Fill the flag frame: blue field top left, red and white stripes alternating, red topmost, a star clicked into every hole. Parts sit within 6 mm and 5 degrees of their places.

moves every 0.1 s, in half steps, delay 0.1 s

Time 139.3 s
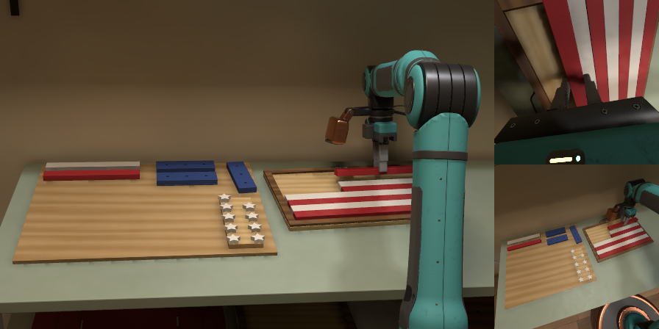C525 R598699661507597475517474405027

R500522500
R501518498
R505510496
R506506492
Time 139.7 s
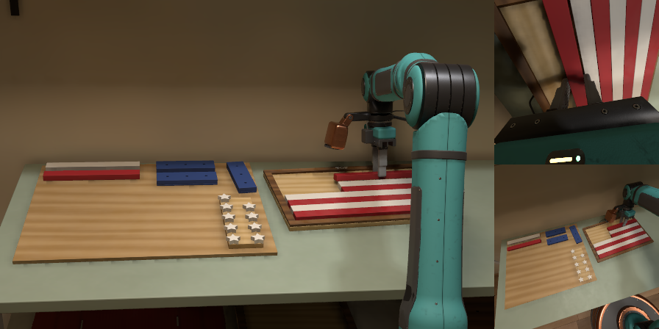C525 R598703661507597475517474405027

hold
R503500495500500500510
hold
hold
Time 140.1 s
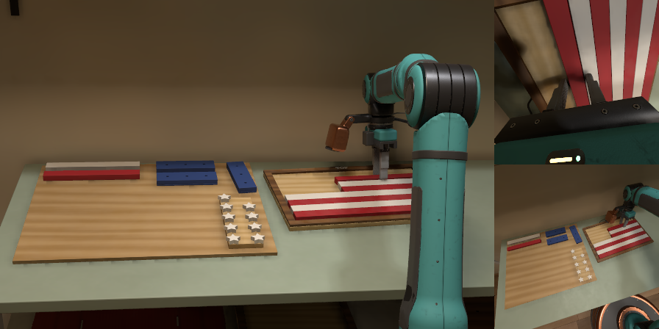C525 R599704660507597475517474405037

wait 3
R494478499
R483458498
R459432497
R436420499
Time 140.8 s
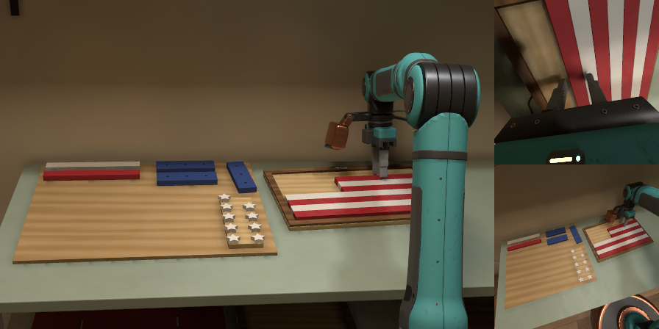C525 R598701660507596475517474405037

R409424498502500501500
R390440500504500500500
R377462500508500502500
R371478502513502502500
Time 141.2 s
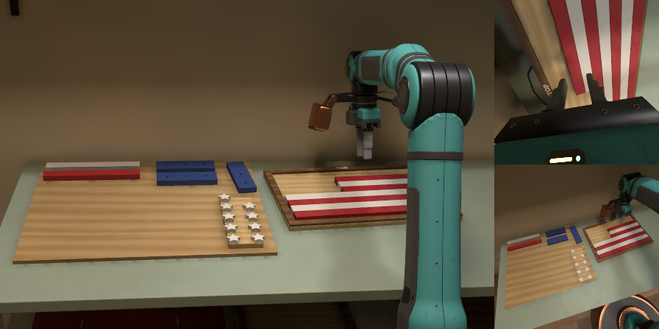C525 R584689660507597476517475405037

R369490501514502503500
R369496501513502502500
R369498501512500504500
R369498501512500504500
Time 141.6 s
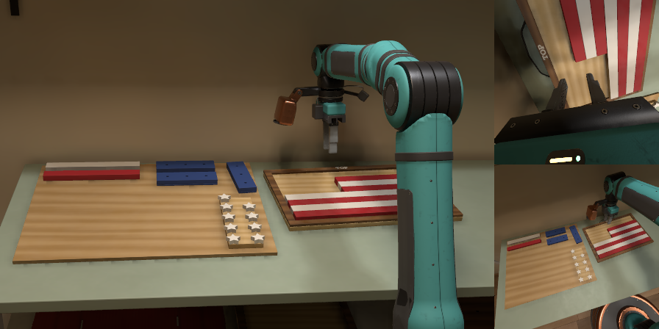C525 R564686661507598482516481403037

R369498501512502504500
R369498501510502503500
R369498501510502503500
R369498501510500503500
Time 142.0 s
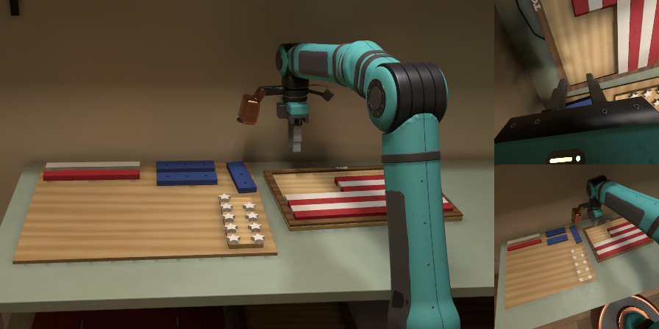C525 R537686662506599489515489402037

R369498501510500503500
R369498501510500503500
R369498501510500503500
R369498501512502504500
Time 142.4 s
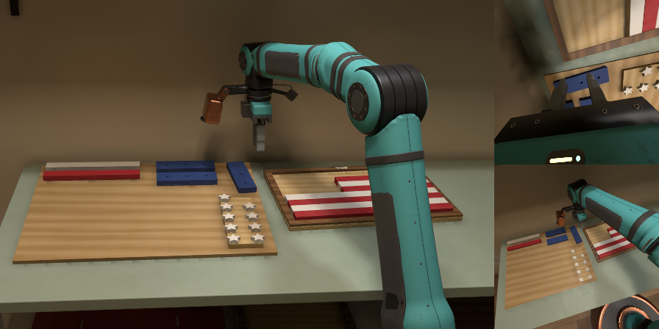C525 R514686662505600495515494401037

R369496501512502504500
R369496501512502504500
R369498501510500503500
R368498500510500503500
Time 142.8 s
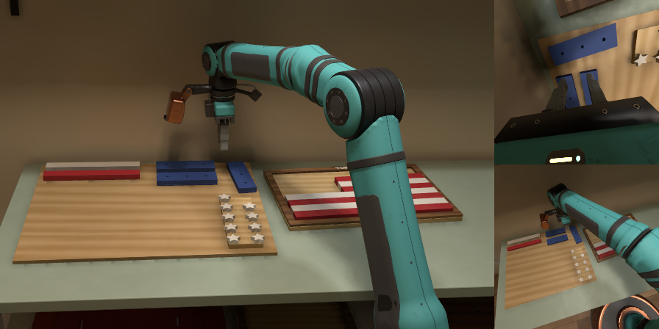C525 R491687663504600501514501401037

R368498500510500503500
R369496501510500503500
R369496501510502503500
R369498501512502504500
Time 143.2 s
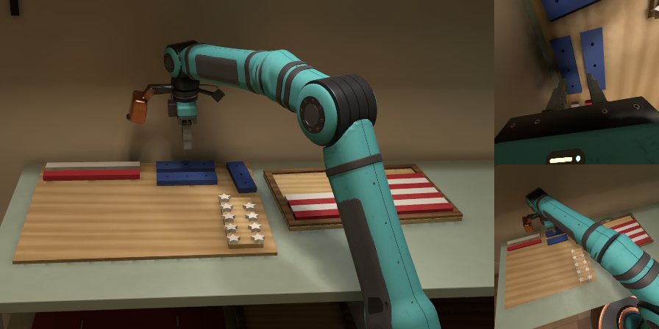C525 R467687663503600507514507401037

R369498501512500504500
R369498501513500502500
R371498502513500502500
R369502501514502503500
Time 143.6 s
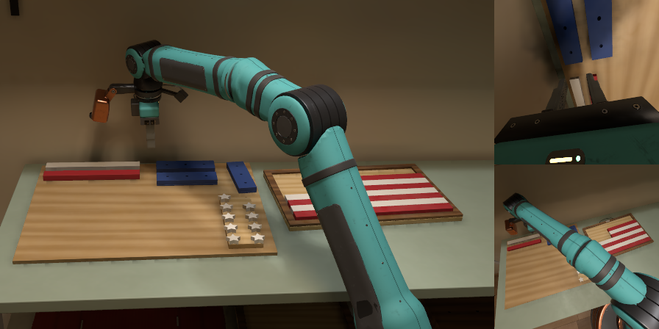C525 R444687664502599513513513402037

R372514500512502504500
R377526500510500503500
R393544499
R415556499
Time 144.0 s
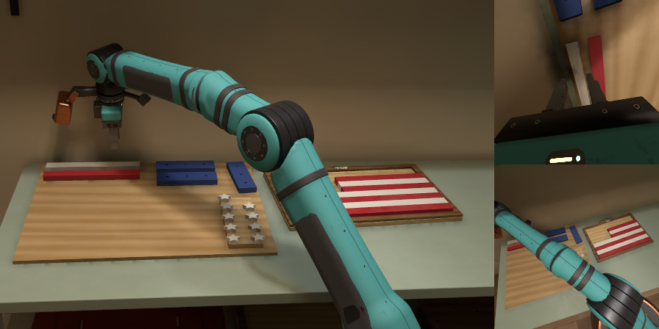C525 R421689664501598520512520403037

R447556498
R474546498
R490526497
R499510497
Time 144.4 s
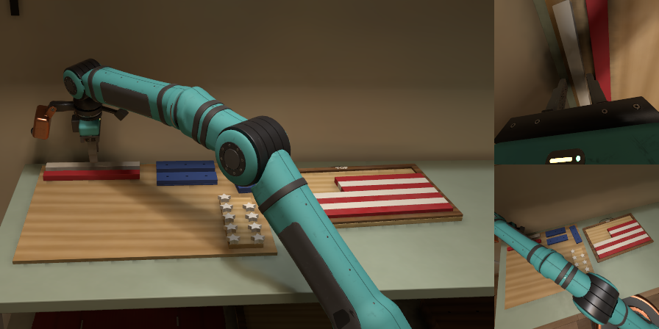C525 R409698665501598521512521403037

hold
hold
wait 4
R503494499
hold
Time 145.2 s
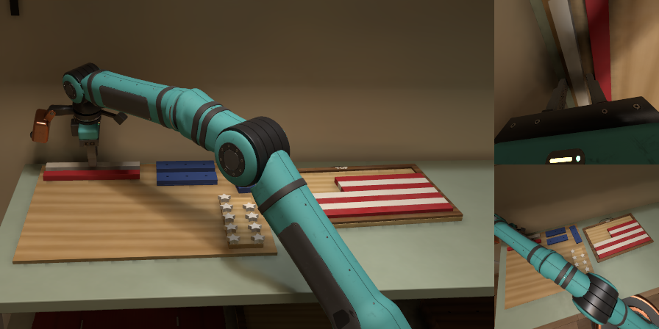C525 R409701665500598521512521403037

hold
R502496496
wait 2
R500506500
R501518503
R500524504
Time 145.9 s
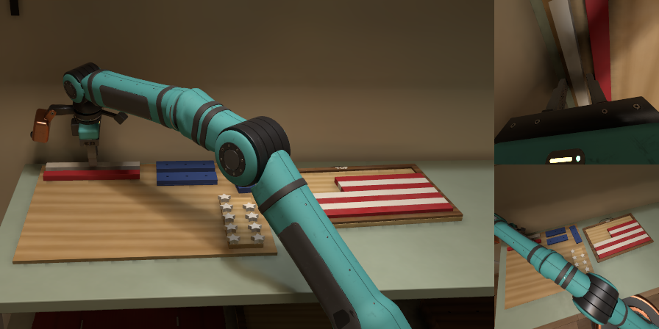C525 R409701665500598521512521403037

R500522504
R502512501
R503506499
hold
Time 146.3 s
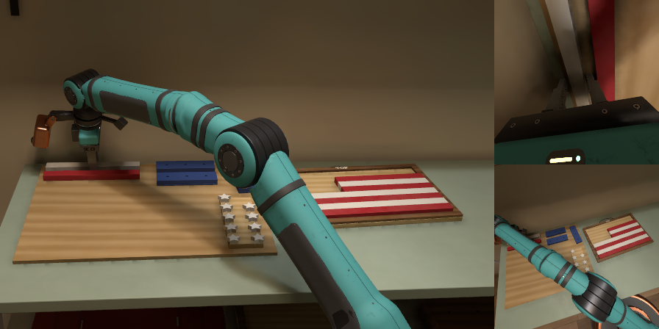C525 R409705666500598521512521403037

hold
R501496498500500500485
hold
hold
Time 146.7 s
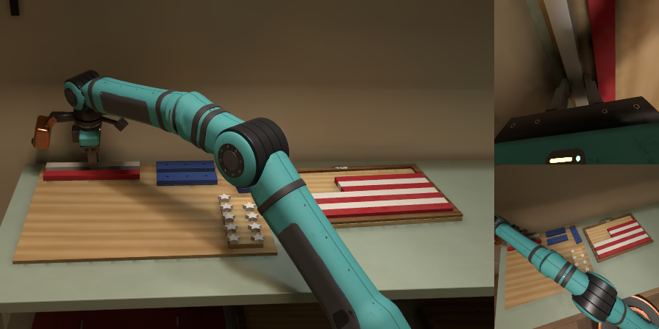C525 R409706666500598521512521403028

hold
hold
R501496498500500500491
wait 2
R504478497
R510458498
R530430498
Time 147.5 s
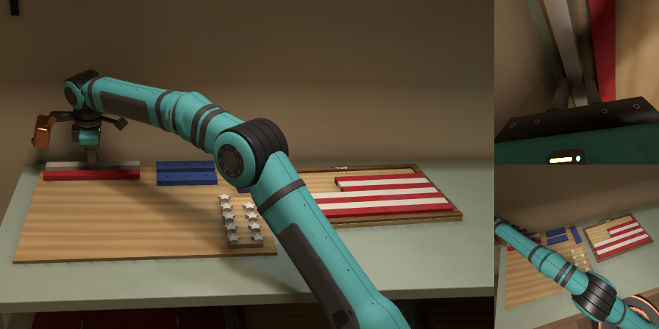C525 R409705666501598521512521403028

R552416499
R580416501
R603426501
R622450499494500499500
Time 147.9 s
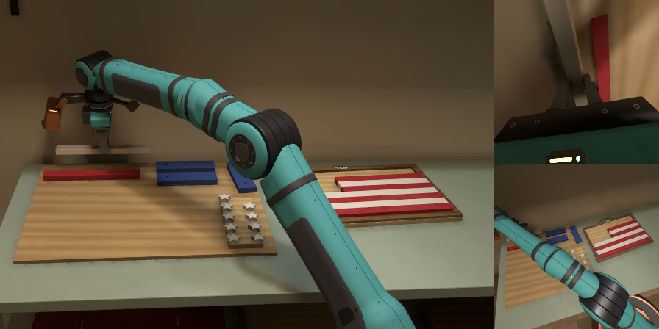C525 R419691666500598521512521403028

R629468498487500498500
R635486499484500496500
R635494499486500497500
R635494499487498498500
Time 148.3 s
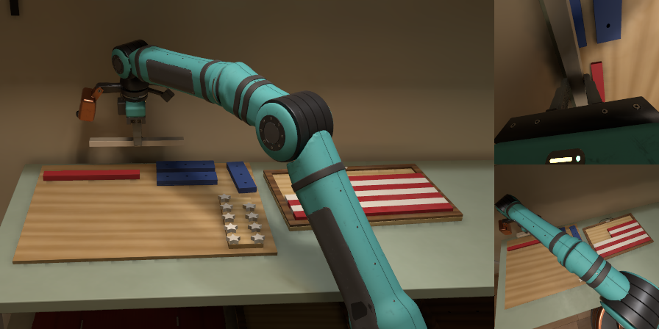C525 R441687666501599515513514402028

R635494499489498499500
R635494499490498497500
R635496499490500497500
R635496499490500497500
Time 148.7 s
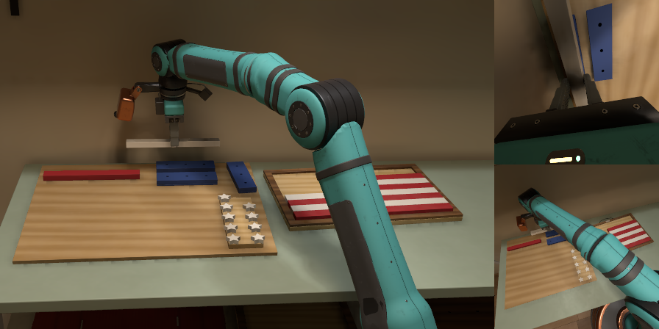C525 R465686666502600508514508401028

R634496501490500497500
R634496501490498497500
R632494500490498497500
R635496499490500497500
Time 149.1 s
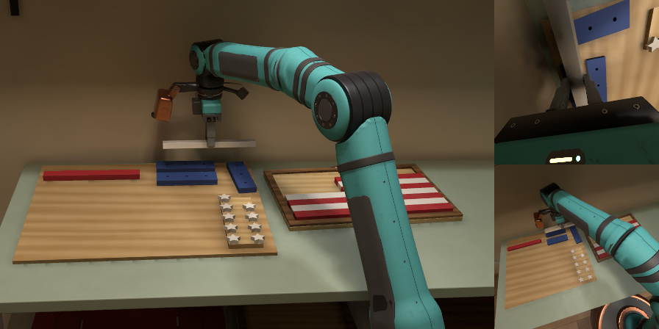C525 R488686667503600502515502401028

R635496499490500497500
R635496499490500497500
R634496501490498497500
R633496498490498497500
